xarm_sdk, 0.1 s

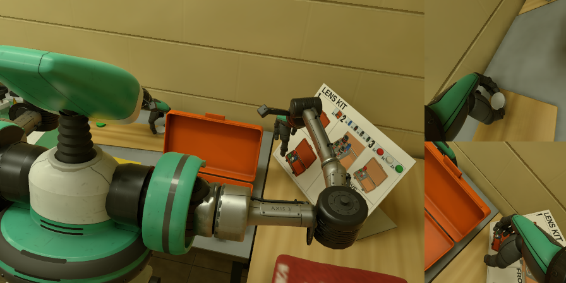R 514 -386 187, 0 0 -100, 97 26 0, 60, tips 15 9 125, 21 84 125, 4 84 125, -12 85 122, -27 87 109. L 710 47 20, -1 0 -100, -80 60 0, 37, tips 15 -20 124, 24 -73 125, 6 -73 125, -10 -40 66, -22 -39 60. Base. Camera -520 -369 950, 78 14 -60, 22 -98 5
right.set_servo_cartesian([514.2, -386.5, 187.0, -179.9, -0.1, 105.1])
right.set_gripper_position(531)
right.move_thumb(15.1, 9.3, 124.6)
right.move_index(20.8, 84.2, 125.4)
right.move_middle(4.0, 84.5, 125.2)
right.move_ring(-12.3, 84.8, 121.6)
right.move_little(-27.4, 86.7, 109.3)
left.set_servo_cartesian([710.0, 47.2, 20.4, 179.9, -0.4, -126.7])
left.set_gripper_position(331)
left.move_thumb(15.3, -20.2, 124.3)
left.move_index(23.8, -72.6, 125.5)
left.move_middle(6.4, -72.6, 125.0)
left.move_ring(-10.2, -40.1, 66.2)
left.move_little(-21.6, -39.1, 59.6)
base.move(0.0, 0.0, 0.0)

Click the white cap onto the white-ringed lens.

right.set_servo_cartesian([515.0, -386.5, 186.7, -179.9, -0.1, 105.1])
right.set_gripper_position(534)
right.move_thumb(15.2, 9.3, 124.7)
right.move_index(20.8, 84.4, 125.4)
right.move_middle(4.0, 84.7, 125.2)
right.move_ring(-12.3, 84.6, 121.6)
right.move_little(-27.9, 86.9, 108.7)
left.set_servo_cartesian([708.4, 48.6, 14.2, 179.2, -0.4, -126.8])
left.set_gripper_position(166)
left.move_thumb(18.3, -55.5, 111.8)
left.move_index(21.8, -55.2, 120.4)
left.move_middle(5.4, -56.4, 119.0)
left.move_ring(-10.2, -40.1, 63.2)
left.move_little(-20.6, -39.1, 56.6)
base.move(-0.1, 0.0, 0.0)
